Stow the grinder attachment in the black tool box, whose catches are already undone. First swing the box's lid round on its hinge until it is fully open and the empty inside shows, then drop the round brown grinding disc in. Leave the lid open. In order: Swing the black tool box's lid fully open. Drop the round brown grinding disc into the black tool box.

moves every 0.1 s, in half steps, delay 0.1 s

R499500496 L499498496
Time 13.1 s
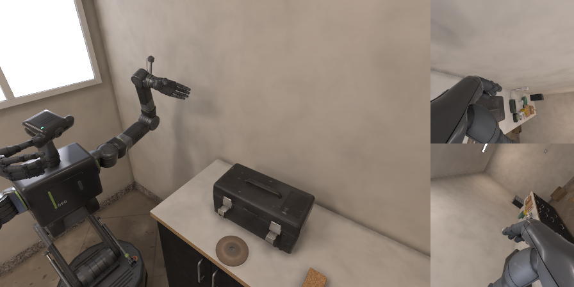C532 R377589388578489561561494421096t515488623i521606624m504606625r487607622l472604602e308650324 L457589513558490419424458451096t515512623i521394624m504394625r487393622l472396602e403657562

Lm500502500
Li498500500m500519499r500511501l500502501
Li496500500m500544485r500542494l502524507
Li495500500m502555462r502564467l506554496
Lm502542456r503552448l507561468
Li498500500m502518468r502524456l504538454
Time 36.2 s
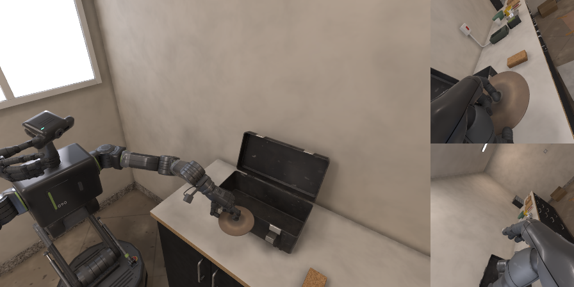C532 R377590387578489561561494421096t515488623i521606624m504606625r487607622l472604602e308650324 L512674404519598495406520529031t516484610i515421611m506455563r490457557l478458551e446669476

L548494593496498493500
L548500593498498492500e505510569
L545500592498498492500e502506567
L543502592499496494500
L543502592499496494500
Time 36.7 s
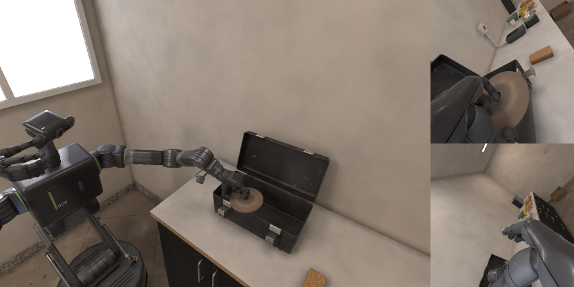C532 R377590387578489561561494421096t515488623i521606624m504606625r487607622l472604602e308650324 L524673424525597493407526526031t516484610i515421611m506455563r490457557l478458551e448671490

L542502588498498492500
L537502573499498494500
L526500555499498496500
L511496528
hold
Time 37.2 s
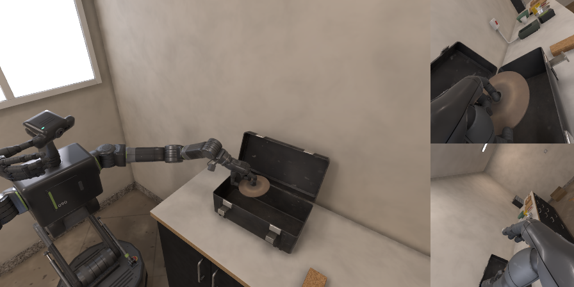C532 R377590387578489561561494421096t515488623i521606624m504606625r487607622l472604602e308650324 L534674444529596492407530524031t516484610i515421611m506455563r490457557l478458551e447673501

L496494499500500498500
L498496499
hold
hold
hold
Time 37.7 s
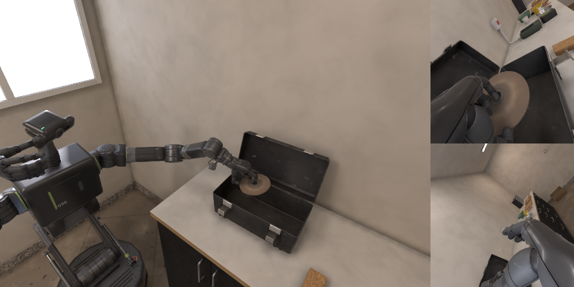C532 R377590387578489561561494421096t515488623i521606624m504606625r487607622l472604602e308650324 L535674445529595492408530524031t516484610i515421611m506455563r490457557l478458551e447673502

hold
L493494498
hold
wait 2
L498516500501500506500
L500538500503500512500
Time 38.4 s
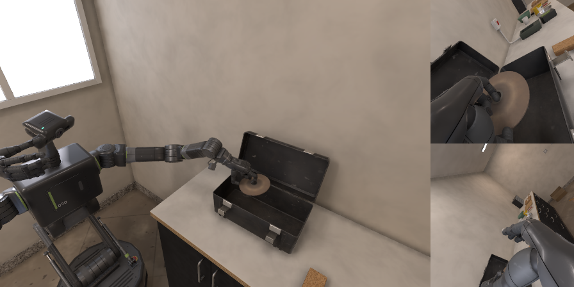C532 R377590387578489561561494421096t515488623i521606624m504606625r487607622l472604602e308650324 L534674445529595492408530524031t516484610i515421611m506455563r490457557l478458551e447673502

L500566498505500521500
L501582498506500525500
L501596498507500529500
L500596498507500527500
L498594499504500517500e500520484
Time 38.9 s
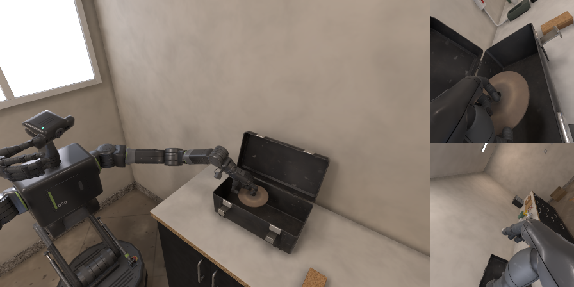C532 R377590387578489561561494421096t515488623i521606624m504606625r487607622l472604602e308650324 L535692445511599497404512524031t516484610i515421611m506455563r490457557l478458551e447676496

L498590500502500508500
L499572502
L496550501
L496528499
L496520499
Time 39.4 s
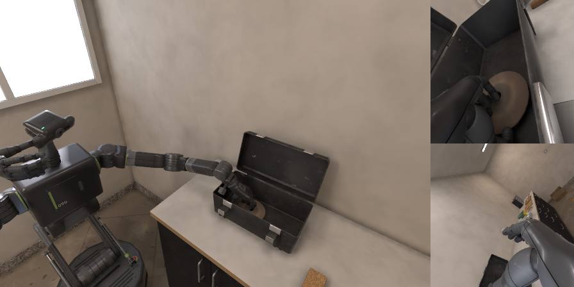C532 R377590387578489561561494421096t515488623i521606624m504606625r487607622l472604602e308650324 L535714445502600499403502525031t516484610i515421611m506455563r490457557l478458551e446684496

L498508499
hold
Li501510497m500500499r500500499
L498498500t501493495i502508495
hold
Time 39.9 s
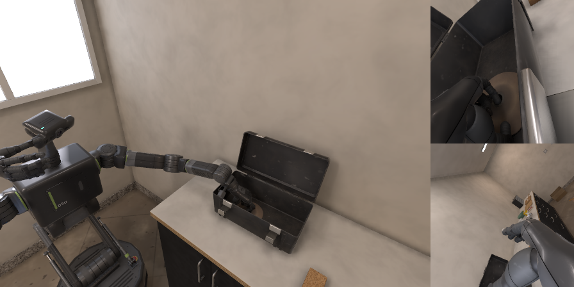C532 R377590387578489561561494421096t515488623i521606624m504606625r487607622l472604602e308650324 L535716445503600499403503525018t516475608i517430608m506455563r490457556l478458551e446684496

Lt501494496i501506497
Lt501495499i501505500
Lt500504502i499499503m500502512r500503510l501503509
Lt500501502i499501503
Lt500499502i500502502
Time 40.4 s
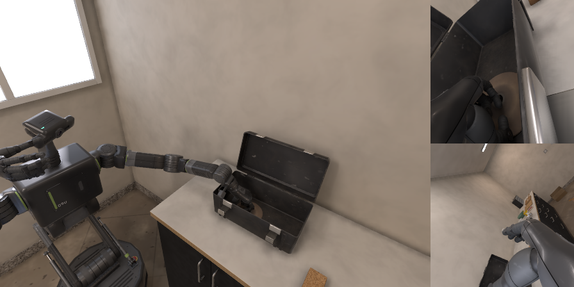C532 R377590387578489561561494421096t515488623i521606624m504606625r487607622l472604602e308650324 L535716445503600499403503525008t517470605i518437606m506457568r490459561l479460555e446684496

Lt500497501i500504501m500499503l500500502
Lt500496500i500505500
Lt500496500i500505500
Li500505500
Li500505500
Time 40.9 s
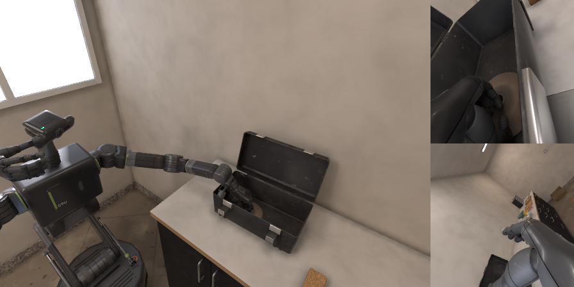C532 R377590387578489561561494421096t515488623i521606624m504606625r487607622l472604602e308650324 L535716445503600499403503525001t517466606i518443608m506457574r490460566l479461560e446684496

Lt500498500i501505500
Lt500498500i500505500
Lt500497500i500503500
L498494500t500504500i499490500
L498486500t500510501i498481499
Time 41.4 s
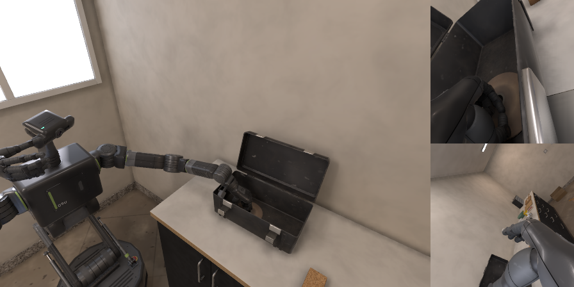C532 R377590387578489561561494421096t515488623i521606624m504606625r487607622l472604602e308650324 L535716445503600499403503525000t517462606i519448608m506457574r490460566l479461560e446684496

L498476500t499516500i497478499
L498462499t499516501i498482499
L496450499500500498500t497515506i498485508
L496434501499500494500t497516513i499489513
L496422501497500488500t498511511
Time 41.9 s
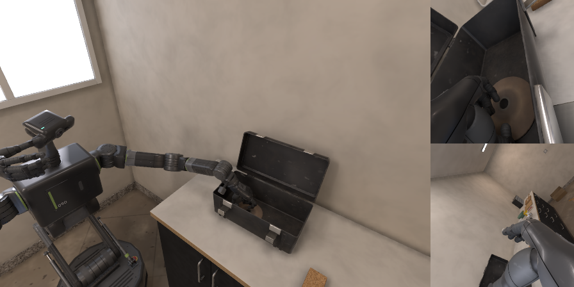C532 R377590387578489561561494421096t515488623i521606624m504606625r487607622l472604602e308650324 L535708445504600498403504525031t515483611i515419612m506456574r490460566l479461560e447681495

L496412501497500486500t499506506i500496506
L494406501497500486500
L494404501496500484500t500501501
L487406497496500484500t501502501
L472410495496500483500
